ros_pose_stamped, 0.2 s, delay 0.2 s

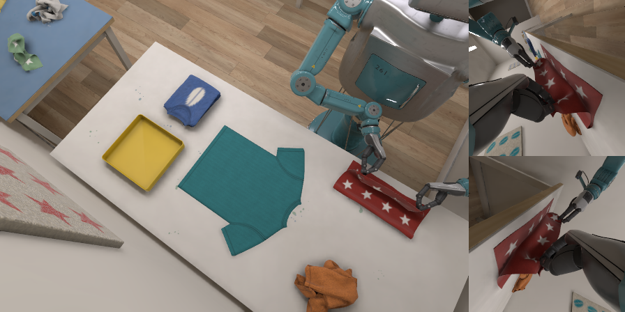R 400 115 74, 94 0 -34, 2 100 3, 0, tips 18 52 120, 21 59 127, 5 47 122. L 396 355 73, 94 0 -35, -2 100 -3, 0, tips 17 -47 121, 24 -57 126, 5 -53 123. Base. Camera 941 -15 1196, -25 -25 -94, -62 79 -5
right_pose: {position: {x: 0.3998, y: 0.1150, z: 0.0742}, orientation: {x: 0.016, y: 0.820, z: 0.010, w: 0.572}}
right_gripper: {position: 0.0000}
right_thumb: {thumb_x: 0.0180, thumb_y: 0.0517, thumb_z: 0.1205}
right_index: {index_x: 0.0205, index_y: 0.0592, index_z: 0.1267}
right_middle: {middle_x: 0.0047, middle_y: 0.0469, middle_z: 0.1219}
left_pose: {position: {x: 0.3962, y: 0.3550, z: 0.0734}, orientation: {x: -0.016, y: 0.820, z: -0.009, w: 0.572}}
left_gripper: {position: 0.0000}
left_thumb: {thumb_x: 0.0172, thumb_y: -0.0467, thumb_z: 0.1213}
left_index: {index_x: 0.0237, index_y: -0.0572, index_z: 0.1256}
left_middle: {middle_x: 0.0047, middle_y: -0.0531, middle_z: 0.1235}
base: {forward: 0.0000, left: 0.0000, turn_left: 0.000}

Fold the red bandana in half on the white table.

right_pose: {position: {x: 0.4106, y: 0.1150, z: 0.0551}, orientation: {x: 0.016, y: 0.820, z: 0.010, w: 0.572}}
right_thumb: {thumb_x: 0.0192, thumb_y: 0.0728, thumb_z: 0.1079}
right_index: {index_x: 0.0195, index_y: 0.0313, index_z: 0.1136}
right_middle: {middle_x: 0.0049, middle_y: 0.0433, middle_z: 0.1197}
left_pose: {position: {x: 0.4101, y: 0.3548, z: 0.0559}, orientation: {x: -0.016, y: 0.821, z: -0.008, w: 0.571}}
left_thumb: {thumb_x: 0.0192, thumb_y: -0.0709, thumb_z: 0.1081}
left_index: {index_x: 0.0197, index_y: -0.0348, index_z: 0.1151}
left_middle: {middle_x: 0.0049, middle_y: -0.0452, middle_z: 0.1194}
